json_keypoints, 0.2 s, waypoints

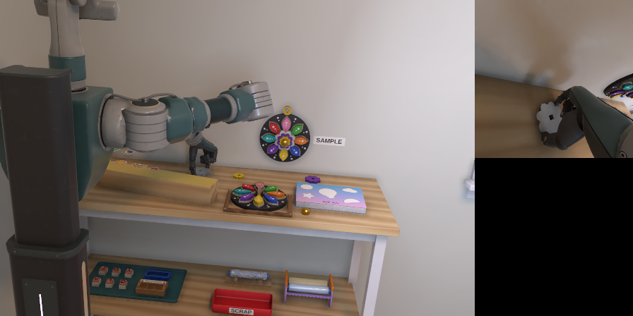R 612 -207 14, 0 0 -100, 87 -50 0, 38, tips 15 12 124, 15 86 125, 6 44 72, -10 40 64, -21 39 58. Base. Camera -943 -445 639, 94 7 -34, 9 -99 5
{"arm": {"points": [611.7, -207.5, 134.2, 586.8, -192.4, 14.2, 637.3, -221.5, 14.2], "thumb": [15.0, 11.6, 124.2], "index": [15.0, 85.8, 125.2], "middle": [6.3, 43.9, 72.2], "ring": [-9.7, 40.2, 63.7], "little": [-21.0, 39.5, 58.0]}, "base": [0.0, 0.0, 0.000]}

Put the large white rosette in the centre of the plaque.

{"arm": {"points": [611.7, -207.7, 133.9, 593.1, -196.2, 13.9, 630.7, -217.9, 13.9], "thumb": [14.9, 15.5, 124.2], "index": [14.8, 81.2, 125.3], "middle": [6.3, 43.9, 69.7], "ring": [-9.7, 40.2, 61.2], "little": [-21.1, 39.5, 56.4]}}
